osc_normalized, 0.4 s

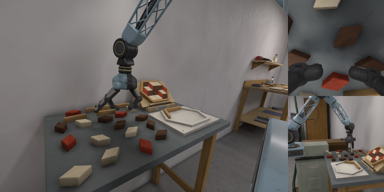R 674 -24 70, 1 0 -100, 46 89 0, 41, tips 0 -33 158, 30 125 156, 0 31 160, -30 122 159. Base. Camera 183 343 295, 68 -69 -24, -70 -71 7

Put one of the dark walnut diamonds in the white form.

[0.155, 0.174, -0.011, -0.006, 0.007, 0.767, 0.47, 0.000, 0.000, 0.000, 0.000, 0.000, 0.000, 0.000, 0.000, 0.000, 0.000, 0.000, 0.000, 0.000, 0.000, 0.000]
